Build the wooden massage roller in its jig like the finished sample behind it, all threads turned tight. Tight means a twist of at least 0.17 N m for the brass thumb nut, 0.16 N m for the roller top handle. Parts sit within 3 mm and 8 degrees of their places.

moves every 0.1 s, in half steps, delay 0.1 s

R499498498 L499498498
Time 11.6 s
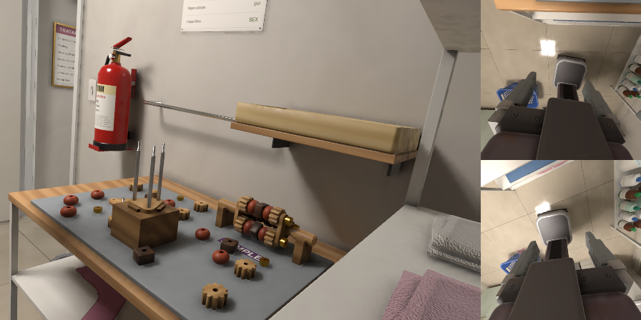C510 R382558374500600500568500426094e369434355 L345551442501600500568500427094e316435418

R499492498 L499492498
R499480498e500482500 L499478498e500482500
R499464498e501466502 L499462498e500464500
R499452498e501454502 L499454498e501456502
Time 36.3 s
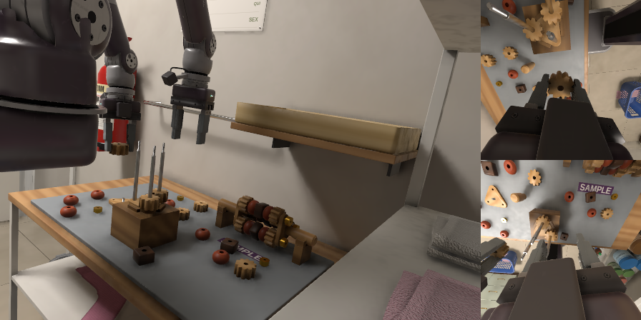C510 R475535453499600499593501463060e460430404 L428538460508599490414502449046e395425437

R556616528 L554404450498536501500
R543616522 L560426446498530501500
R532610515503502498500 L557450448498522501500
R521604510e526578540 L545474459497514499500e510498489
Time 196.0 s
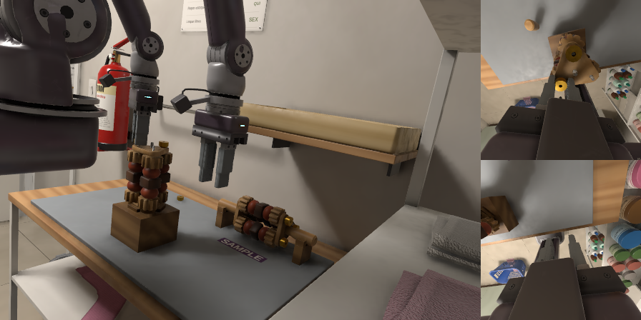C510 R494541399500600501578501437031e470420377 L443535450501600500530500405024e405423430

L496500498500618500500
L497500499500618500500
L497500499500616500500
L497500499500616500500
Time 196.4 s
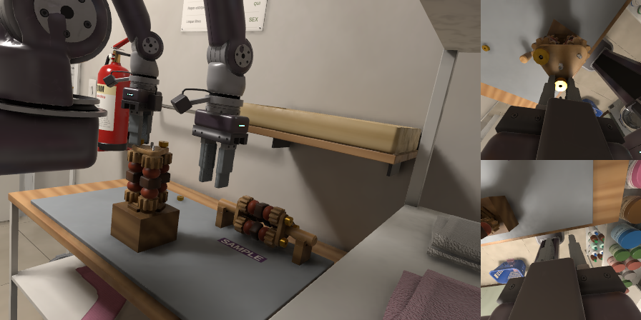C510 R494541399500600501578501437031e470420377 L443535450501600500449501414024e405423430

L497500499500618500500
L497500499500618500500
L497500499500616500500
L497500499500618500500
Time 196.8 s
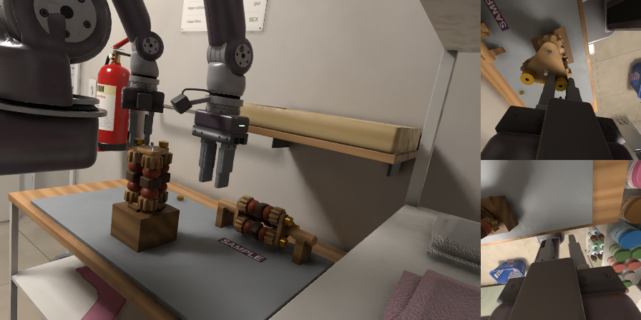C510 R494541399500600501578501437031e470420377 L443535450501600500402501481024e405423430

L497500499500618500500
L497500499500616500500
L499500498500610500500
L499500498500570500500
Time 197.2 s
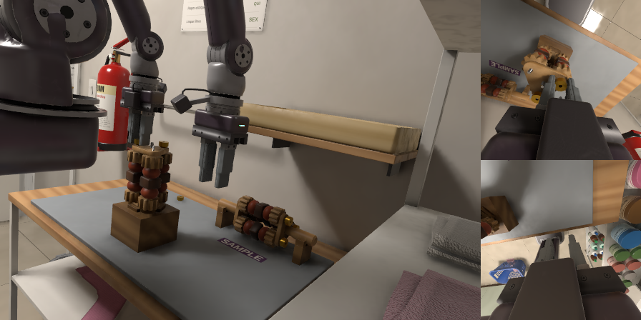C510 R494541399500600501578501437031e470420377 L443535450501600500420500560024e405423430

L499500498500528500500
hold
hold
L497500499500494500510
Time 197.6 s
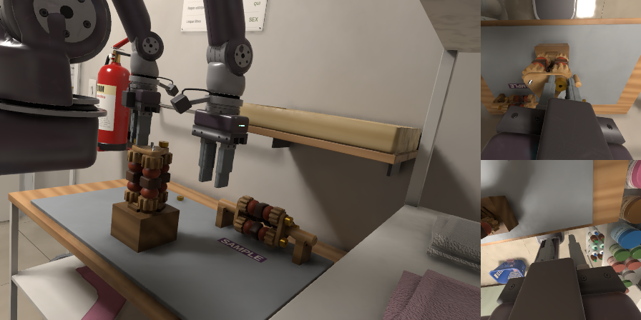C510 R494541399500600501578500437031e470420377 L443535450501600500435500576024e405423430

L497500499500484500507
L499500498500464500500
L499498498500442500500
L499498498500414500500
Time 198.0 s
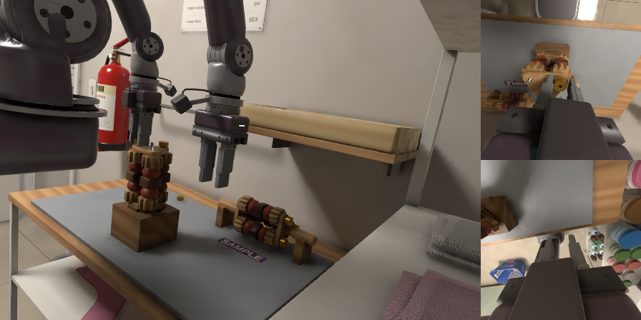C510 R494541399500600501578501437031e470420377 L443535450501600500422500563031e406423430

L497498499502394499500
L497498499502386499500
L497498499500384500500
L497498499500382500500
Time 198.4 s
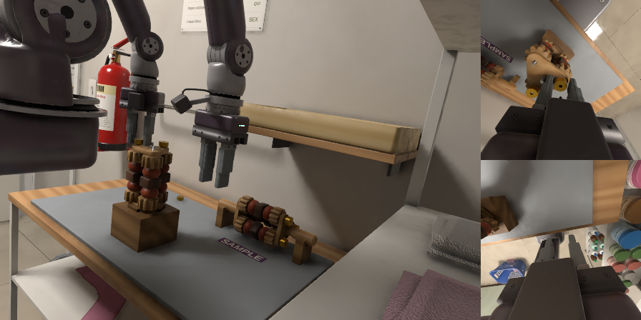C510 R494541399500600501578501437031e470420377 L443535450501600501400501493031e405423430

L499498498500382500500
L498498497500384500500
L496498498500382500500
L497498499500382500500
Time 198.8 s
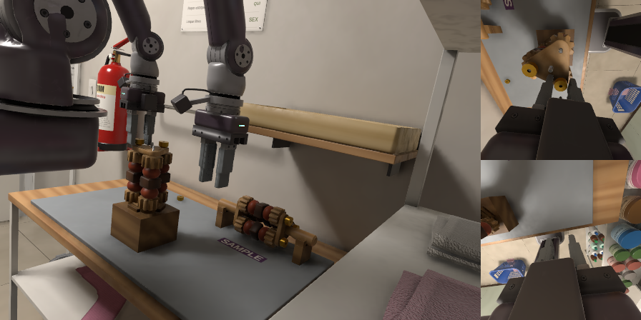C510 R494541399500600501578501437031e470420377 L443535450501600500439501421031e405422430

L497500499500382500500
L499500498500382500500
L499498498500384500500
L499498498500384500500
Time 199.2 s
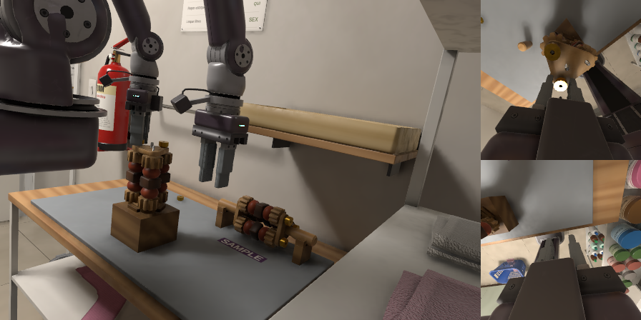C510 R494541399500600501578501437031e470420377 L443535450501600500519500402031e406423430

L496498498500384500500
L496498498500384500500
L497498499500384500500
L497500499500382500500
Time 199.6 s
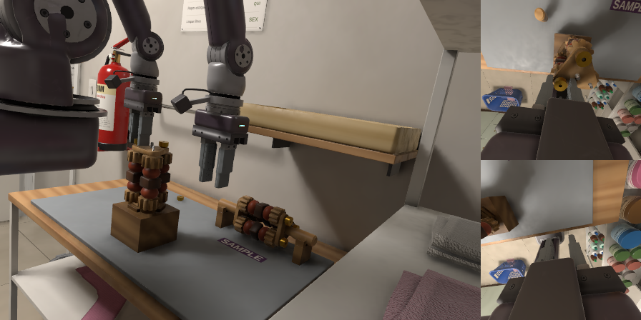C510 R494541399500600501578501437031e470420377 L443535450501600500586500448031e406423430

L497500499500382500500
L499498498500382500500
L499498498502382499500
L499498498502384499500
